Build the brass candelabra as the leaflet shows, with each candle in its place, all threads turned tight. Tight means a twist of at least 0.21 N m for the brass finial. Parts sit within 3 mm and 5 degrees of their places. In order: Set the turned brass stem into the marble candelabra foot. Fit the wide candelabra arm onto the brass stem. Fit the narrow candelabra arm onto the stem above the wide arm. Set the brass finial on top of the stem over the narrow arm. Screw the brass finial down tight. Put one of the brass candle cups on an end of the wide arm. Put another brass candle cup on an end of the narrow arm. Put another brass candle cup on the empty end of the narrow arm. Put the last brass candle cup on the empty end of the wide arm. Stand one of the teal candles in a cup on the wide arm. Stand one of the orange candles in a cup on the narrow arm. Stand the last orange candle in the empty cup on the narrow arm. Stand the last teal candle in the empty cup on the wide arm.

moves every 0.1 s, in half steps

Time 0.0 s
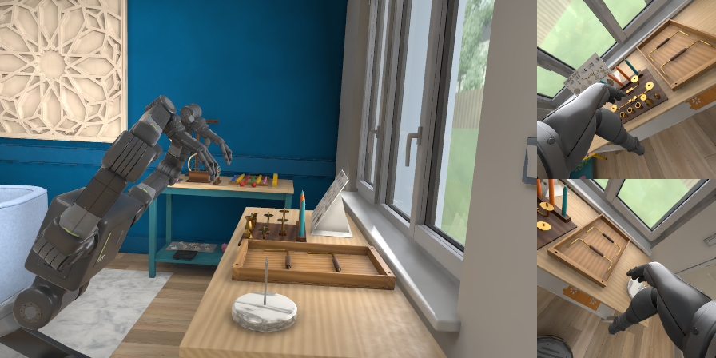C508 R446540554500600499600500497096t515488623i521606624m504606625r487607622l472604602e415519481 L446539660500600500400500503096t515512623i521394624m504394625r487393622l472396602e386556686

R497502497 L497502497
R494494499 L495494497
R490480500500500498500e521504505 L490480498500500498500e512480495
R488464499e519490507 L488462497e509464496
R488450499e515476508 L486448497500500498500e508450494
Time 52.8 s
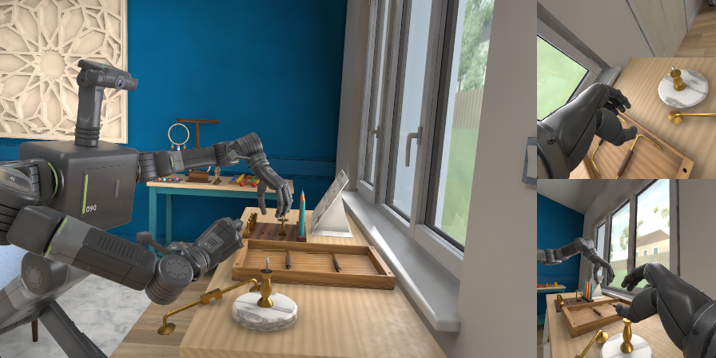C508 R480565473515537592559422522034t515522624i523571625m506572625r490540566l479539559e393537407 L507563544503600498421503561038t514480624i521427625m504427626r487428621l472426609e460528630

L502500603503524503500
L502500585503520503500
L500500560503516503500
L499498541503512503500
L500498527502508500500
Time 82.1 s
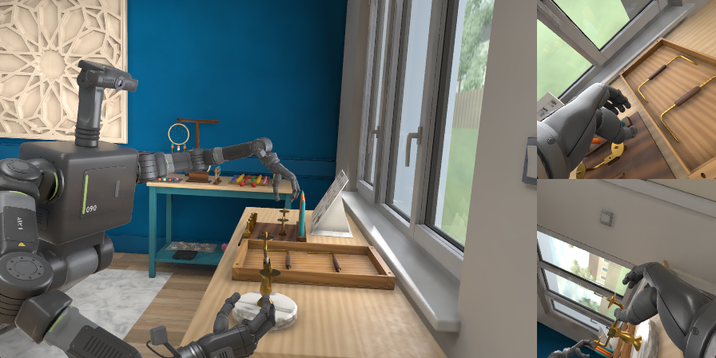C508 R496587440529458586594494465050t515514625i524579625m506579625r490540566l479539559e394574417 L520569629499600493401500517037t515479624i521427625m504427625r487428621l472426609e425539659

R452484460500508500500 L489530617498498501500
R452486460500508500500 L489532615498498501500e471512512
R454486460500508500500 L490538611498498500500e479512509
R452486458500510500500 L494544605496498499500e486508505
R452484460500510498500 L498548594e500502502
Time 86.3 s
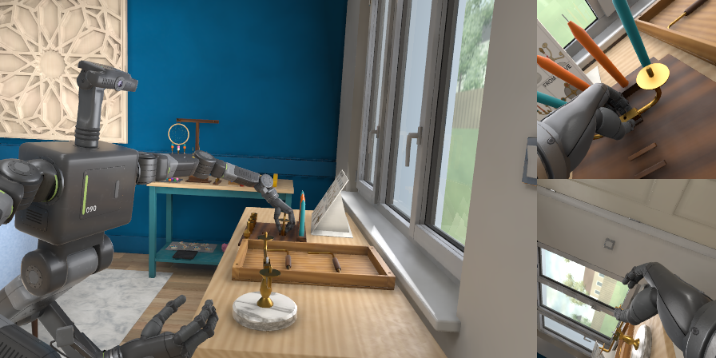C508 R472580418543458580587495450050t515514625i524579625m506579625r490540566l479539559e365566402 L523613675498599488401500514014t515466623i521438625m504436625r487440622l473439610e434542655

hold
Lr500504498
hold
L498494500
L499482498
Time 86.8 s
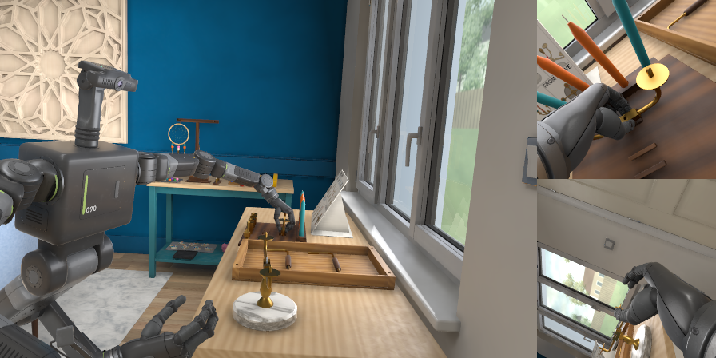C508 R472580418544459580587495450050t515514625i524579625m506579625r490540566l479539559e365566402 L523613675498599488401500514014t515466624i520438625m503436625r487440621l473440610e434542655

L497468493
R497498497 L492458471500504500500m501506497
L486460445498508500500
L478464419500512500500
L476464402500514500500
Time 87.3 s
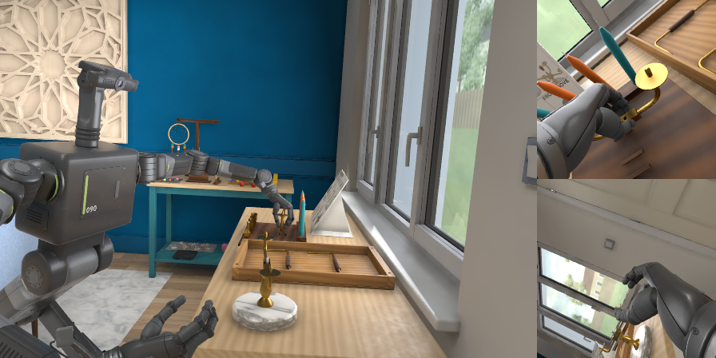C508 R472580418544459580587495450050t515514625i524579625m506579625r490540566l479539559e365566402 L520605664497599488402500520013t515466624i520438625m504439624r487441621l473440610e426541659

L475460389500518500500
L477460390500520500500
L477460388500520500500
L479458388500520500500
L479456388498522500500
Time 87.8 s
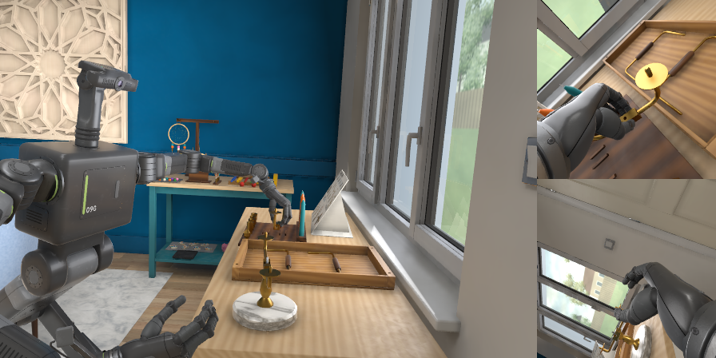C508 R472580418543458580587495450050t515514625i524579625m506579625r490540566l479539559e365566402 L516597639496599489406500534013t515466624i520438625m504439624r487441621l473440610e419540661

L481456389498524500500
L483454389500524500500t501478491m500503499
L486452388500524500500
L487450390500526500500
L487450390498526500500
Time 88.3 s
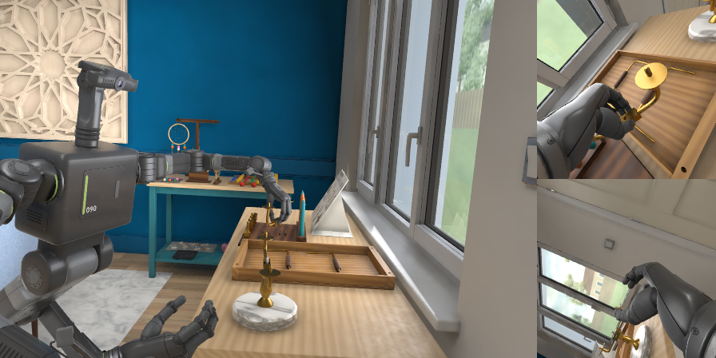C508 R472580418543458580587495450050t515514625i524579625m506579625r490540566l479539559e365566402 L512585609493599490416500555013t515466623i520438625m504439624r487441621l473440610e424540660

L487450390500528500500
L487450390500528500500
L489450392500528500500
L489450391498528500500e562484465
L491452389500530500500e565478458
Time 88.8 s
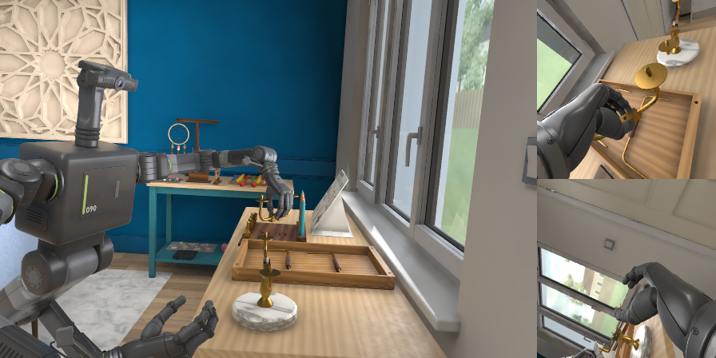C508 R472580418544458580587495450050t515514625i524579625m506579625r490540566l479539559e365566402 L510574581491599492432500573013t515466623i520438625m504439624r487441621l473440610e437538653

L491452391500530500500e567474450
L491456389500532500500
L492458387498532500500
L492464387498532500500
L492468387500532500500t500478492
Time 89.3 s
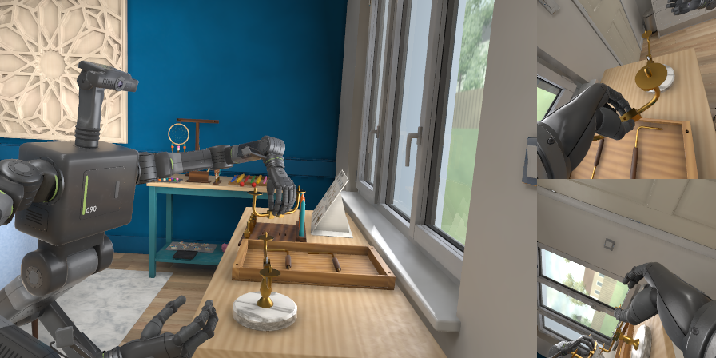C508 R472580418544458580587495450050t515514625i524579625m506579625r490540566l479539559e365566402 L509565553489599495455500589013t515466623i520438625m504439624r487441621l473440610e454533638

L492474385500532500500e561480418
L492480385499530498500e559480409
L490488385498530500500e550484409
L490494387500530500500
L488504386500528500500
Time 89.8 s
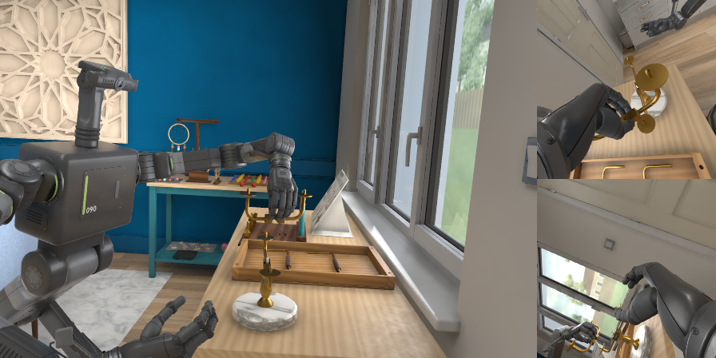C508 R472580418543458580587495450050t515514625i524579625m506579625r490540566l479539559e364566402 L507562525488599498480499598013t515466624i520438625m504439624r487440621l473440610e469529616

L487510390499526498500
L486518396498524500500
L488524405498522500500e520508408
L486526419500518500500
L489526436500512498500
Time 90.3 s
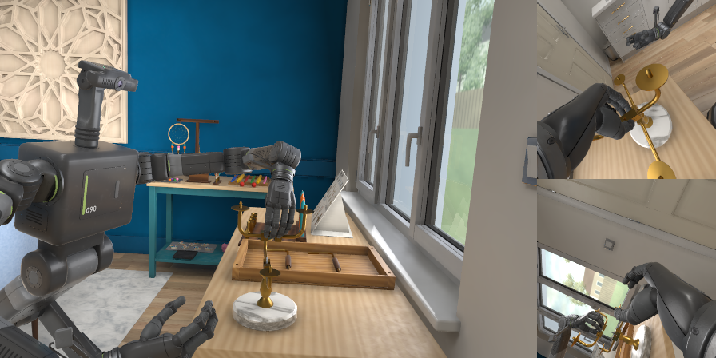C508 R472580417544458580587495450050t515514625i524579625m506579625r490540566l479539559e364566402 L505568500487599500499499600013t515466624i520438625m504438624r487440621l473440610e475531593

L490522455499508498500
L494520472498506500500
L495512485
L497510493500502500500
L497504497
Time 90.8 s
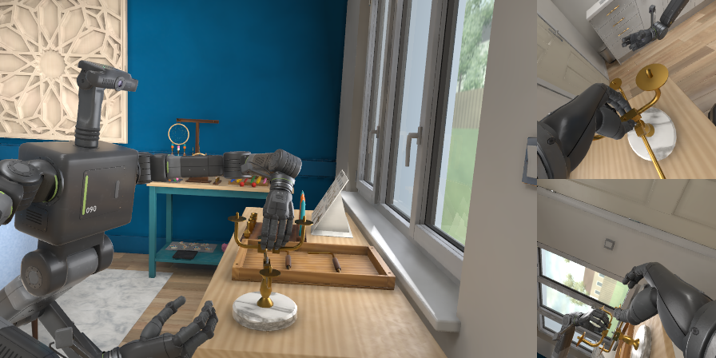C508 R472580417543458580587495450050t515514625i524579625m506579625r490540566l479539559e364566402 L504573494488599501503500600013t515466624i520438625m504438624r487440621l473440610e476534585

hold
hold
hold
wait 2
L501496506
hold
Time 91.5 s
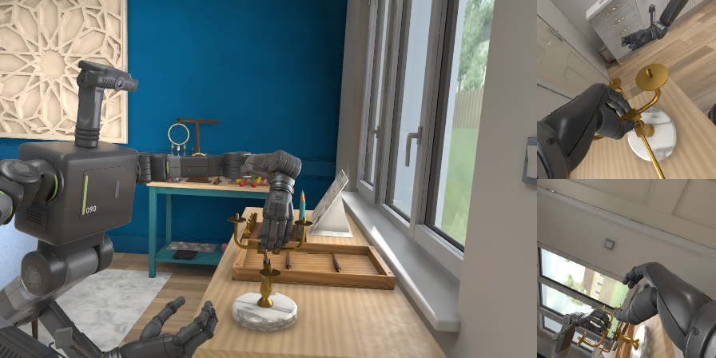C508 R472580417543458580587495450050t515514625i524579625m506579625r490540566l479539559e364566402 L504573494488599501503500600013t515466624i520438625m504438624r487440621l473440610e476534585

L499496506
hold
hold
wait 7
L497500503
L497506503499502498500
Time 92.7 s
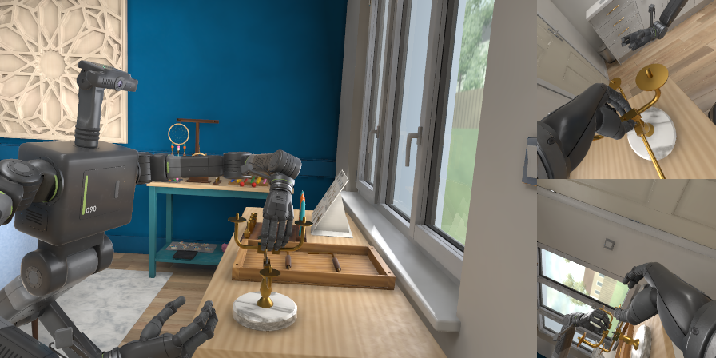C508 R472580417543458580587495450050t515514625i524579625m506579625r490540566l479539559e364566402 L504573494488599501503500600013t515466624i520438625m504438624r487440621l473440610e476534586

L497510503497502497500
L499508504
L497508505
L497508505498502500500t500478491i501514495r501505498
L497508503497502497500
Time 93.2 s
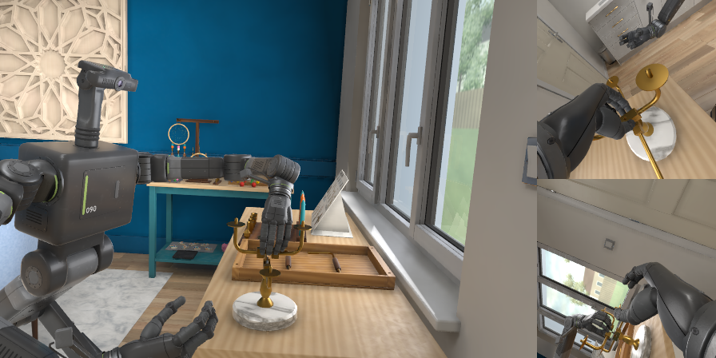C508 R472580417543458580587495450050t515514625i524579625m506579625r490540566l479539559e364566402 L503576495489599499504501600013t515466624i520438625m504438624r487440621l473440610e476536587

L500508502
L500508502i499512496
L497508503
L497508503
L499508504e500500498
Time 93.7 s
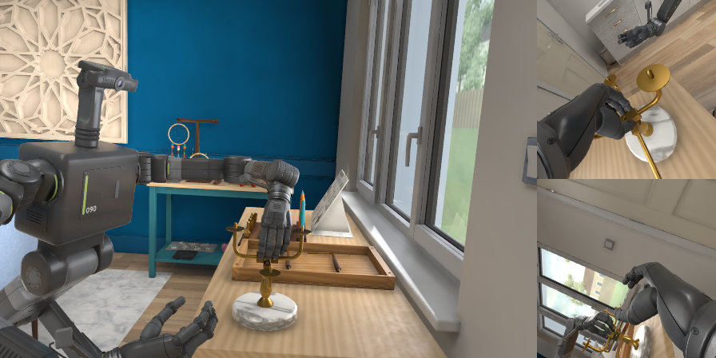C508 R472580417543458580587495450050t515514625i524579625m506579625r490540566l479539559e364566402 L503580495490599498505502600013t515466624i522438625m504438624r488440621l473440610e476538588

L500508502e500500498
L500508502e500502498
L497510503
L497508503
L497508503
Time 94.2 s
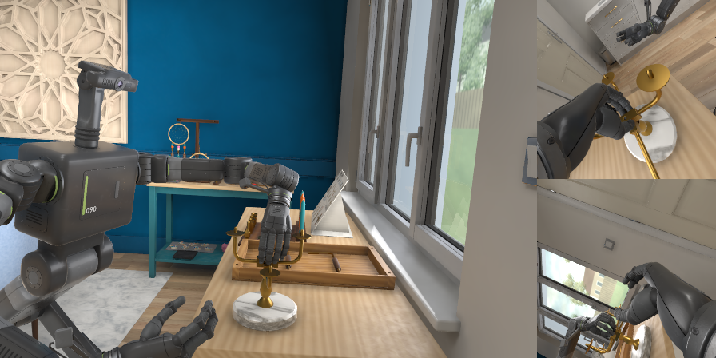C508 R472580417543458580587495450050t515514625i524579625m506579625r490540566l479539559e364566402 L503582495490600498504503600013t515466624i522438625m504438624r488440621l473440610e476539588

L500496502
hold
hold
hold
L497496503
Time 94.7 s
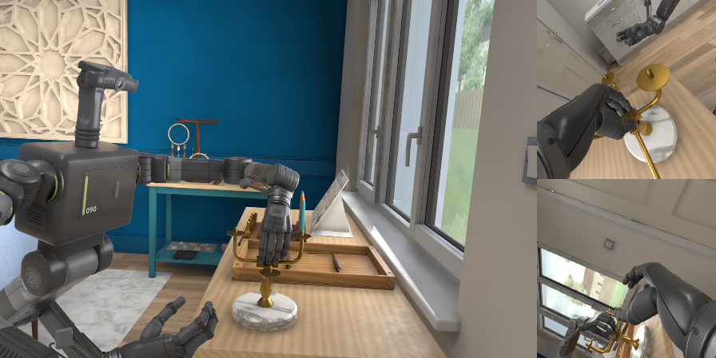C508 R472580417543458580587495450050t515514625i524579625m506579625r490540566l479539559e364566402 L504582495490600498505502600013t515466624i522438625m504438624r488440621l473440610e476539588

hold
Lt500484495i499510497m500502500r500504498
Lt500494498i500503499m500501500r500501499
Lt500501500i500499500m500499500r500499500l500499500
L500494502t500501500m500498500l500498500
